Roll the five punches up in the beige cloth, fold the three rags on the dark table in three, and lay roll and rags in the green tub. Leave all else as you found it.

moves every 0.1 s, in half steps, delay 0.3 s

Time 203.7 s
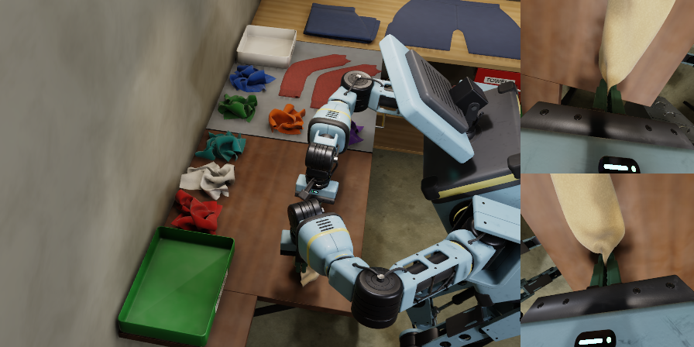C542 R546832575499600493404501529003e577772649 L535831529503600507599498488004e566765454

R531512489 L529512490e515500482
R533510492 L533510492
R534508494e501500506 L534508491
R535508493e501496506 L535506493
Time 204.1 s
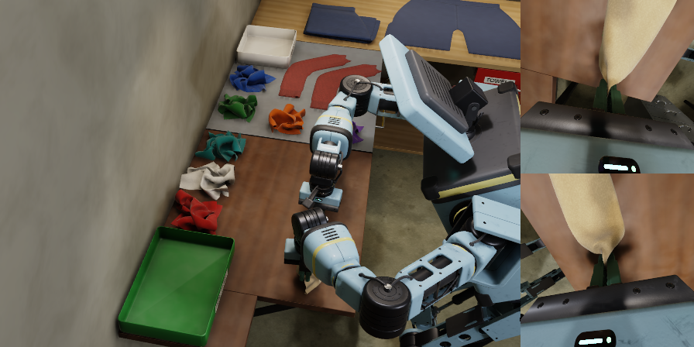C542 R549834571499600493404501529003e576773647 L538833525503600507599498488004e569766451

R534506494 L534506494
R534506494 L533506492
R529506495 L529508495
R525508495 L525508495
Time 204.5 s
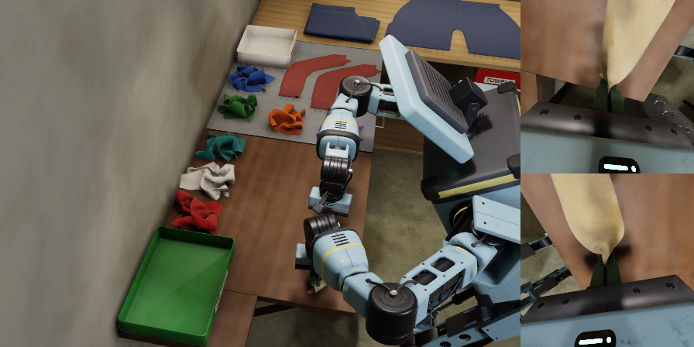C542 R556836569499600493404501529003e576773647 L545836523503600506599498488004e571767448

R519512496 L519510496
R512514497 L512512497
R511516498 L511516498
R507516500 L506518499
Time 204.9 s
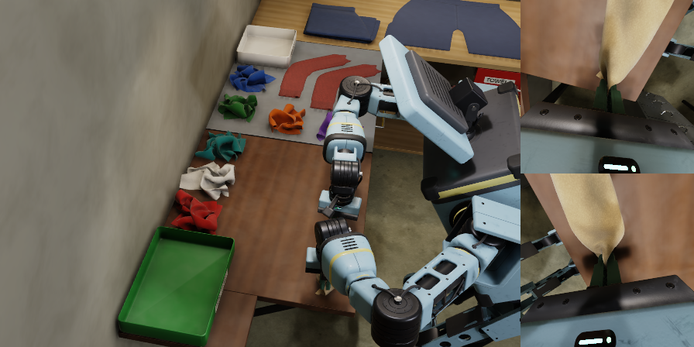C542 R562838568499600493404501529003e576774647 L551838522503600506599498488004e574768446

R504516500 L503516498
R500514500 L502514499e498502504
R500512500 L500512500e498498501
R500508500 L500508500
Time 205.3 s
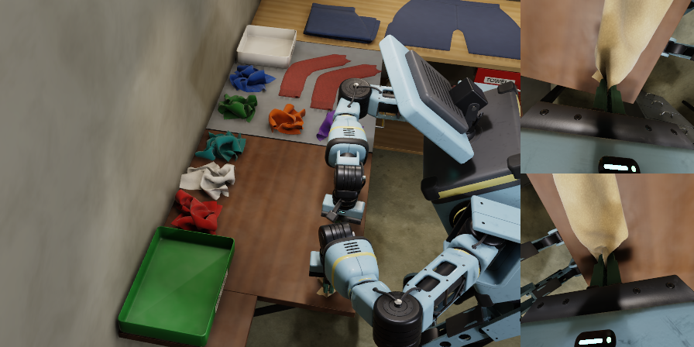C542 R565842568499600493404501529003e576776647 L553841521503600507599498488004e574770445

L500504500
hold
hold
hold
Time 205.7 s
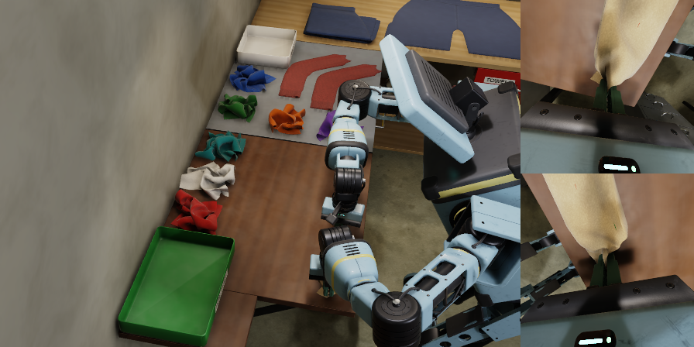C542 R565844568499600493404501529003e576777647 L554844521503600507599498488004e574770445

hold
R500498500 L500498500
hold
L500498500
hold
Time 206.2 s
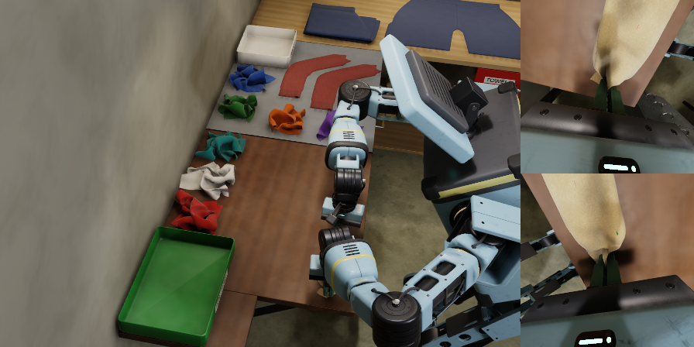C542 R565844568499600493404501529003e576777647 L554844521503600507599498488004e574770445

R500502500500500500510 L500502500500500500510
R500502500500500500509 L500502500500500500508
hold
hold
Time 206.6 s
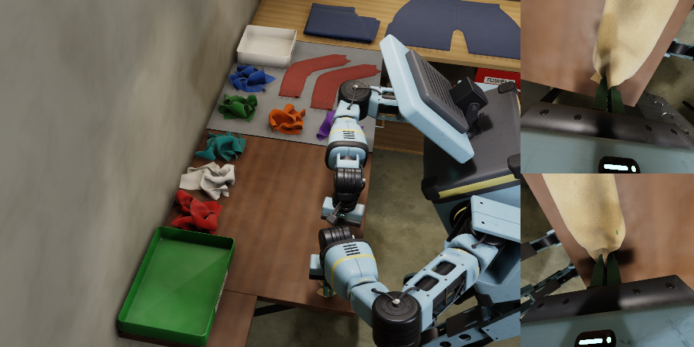C542 R565844568499600493404501529011e576777647 L554844521503600507599498488012e574770445

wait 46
R500500500500500500514 L500500500500500500514
hold
hold
hold
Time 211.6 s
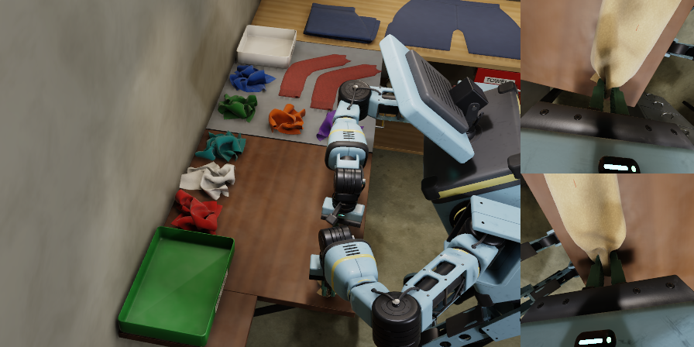C542 R565844568499600493404501529012e576777647 L554844521503600507599498488012e574770445

hold
hold
hold
hold
hold
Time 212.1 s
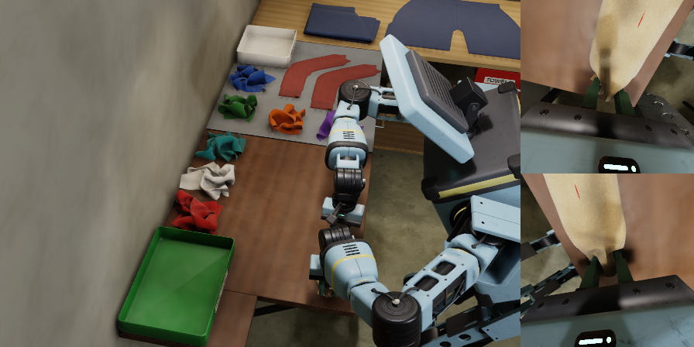C542 R565844568499600493404501529026e576777647 L554844521503600507599498488026e574770445

hold
hold
hold
hold
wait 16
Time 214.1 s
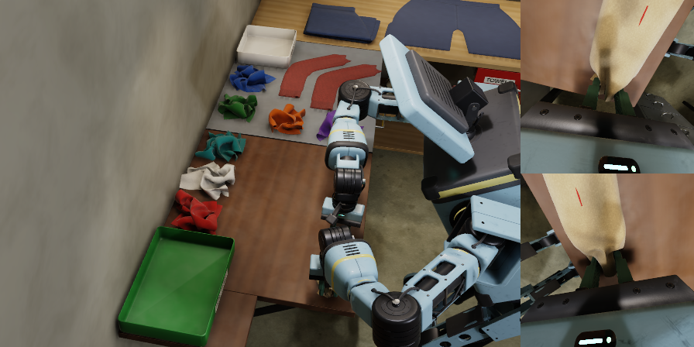C542 R565844568499600493404501529026e576777647 L554844521503600507599498488026e574770445

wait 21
R500500500500500500510 L500500500500500500510
hold
hold
hold
hold
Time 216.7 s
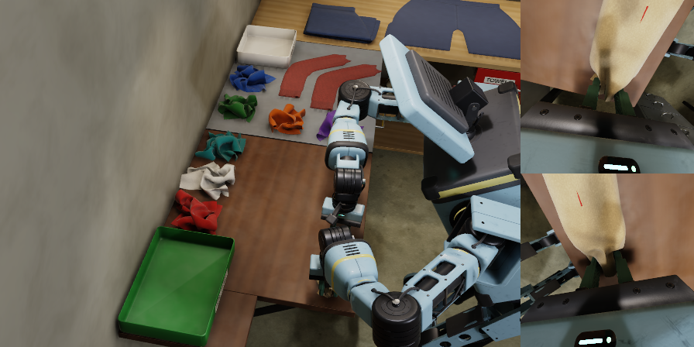C542 R565844568499600493404501529036e576777647 L554844521503600507599498488034e574770445

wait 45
R500498500
R500486500 L500488500
R499468503 L500470500
R500448512 L498452501
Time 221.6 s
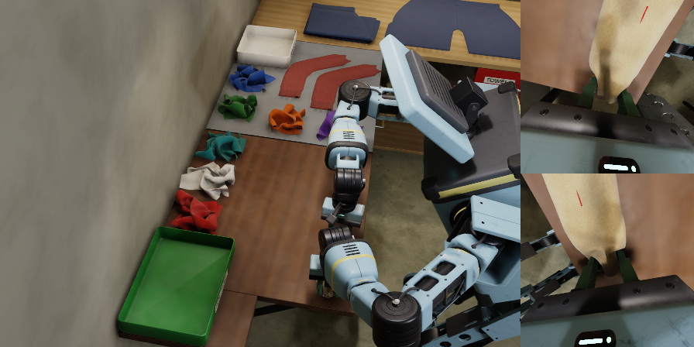C542 R565844568499600493404501529036e576777647 L554844521503600507599498488036e574770445

R502436520500498500500 L497442502
R501438525500492500500 L495442503500506500500
R501450530502486499500 L493452504500514500500
R502464527502478499500 L493464504498522501500
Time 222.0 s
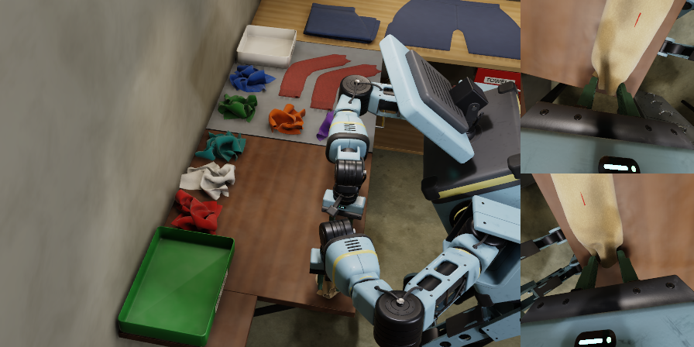C542 R565836570499600493404501529036e577774649 L553836521503600507599498488036e574768445

R501470525503470501500 L493472504498530501500e495482507
R501476525503466501500 L495476503498534501500
R502476527501466502500 L495478503498534501500
R503478529501466502500 L495480503499534503500
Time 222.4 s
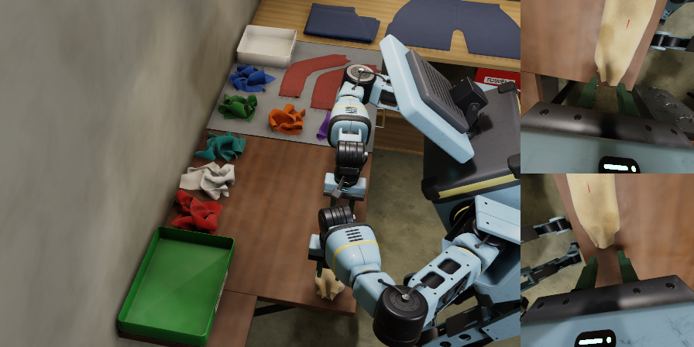C542 R565826575500600493401501516036e579768654 L552826522503600506597499476036e575765445

R501478530503466501503 L493478504499534503503
R500480532503466501500 L493478504498534501500
R501480534502466499500 L493480504498534501500
R501480537502466499500 L493482504498534501500
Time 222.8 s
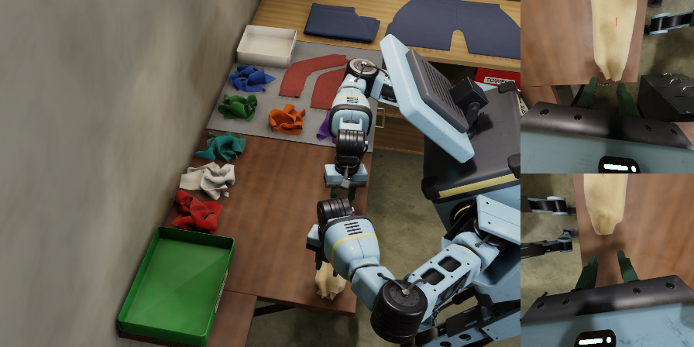C542 R565821581500600494400500490036e581766659 L551822523503600505587500452036e574762447

R502480538503466501500 L491482505500534500500e494488510
R503482540501466502500 L491482505500534500500
R502482543501466502500e520490535 L491482505499534503500
R501484546503466501500 L491482505499534503500
